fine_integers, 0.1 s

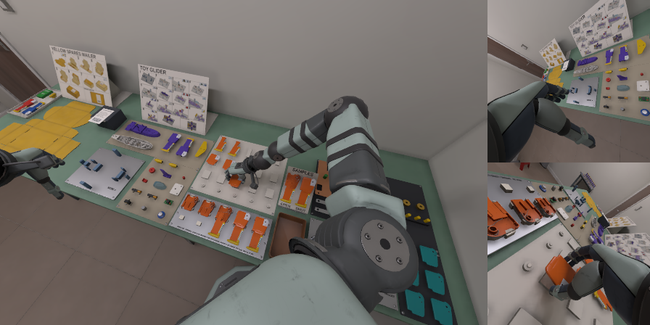R 478 -219 55, 2 4 -100, 77 64 4, 49, tips 13 8 105, 20 70 106, 5 70 106, -8 35 52. L 520 213 389, 0 0 -100, -100 0 0, 81, tips 13 10 103, 18 -89 104, 3 -89 105, -11 -90 102. Base. Head -31 54. Camera 117 -38 749, 50 -30 -81, -52 -85 0
47822,-21920,5463,13329,28434,654,4924,1279,796,10461,2022,6996,10567,515,6966,10580,-818,3465,5185,52009,21272,38900,22206,-22206,-31,8060,1260,1027,10332,1776,-8898,10428,337,-8947,10526,-1057,-9014,10208,0,0,0,-5486,9477

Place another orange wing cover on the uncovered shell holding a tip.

44686,-18035,5418,13241,28579,677,3433,1278,1142,10457,2015,6849,10565,515,6752,10547,-816,3467,5176,51986,21232,38902,22208,-22210,-16,8060,1259,1027,10332,1776,-8898,10428,337,-8947,10526,-1057,-9014,10208,3,2,-1,-5483,9476
